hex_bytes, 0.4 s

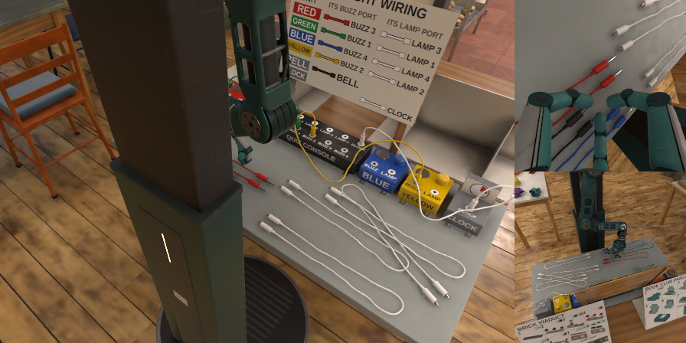R -43 730 764, 39 86 -33, -23 -26 -94, 23, tips 0 -20 136, 17 10 136, -17 10 136. Base. Camera 781, 0 70 71, 100 -1 0

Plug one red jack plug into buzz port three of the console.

8318118C48028087FBD7B800800800800800800800800800800800800
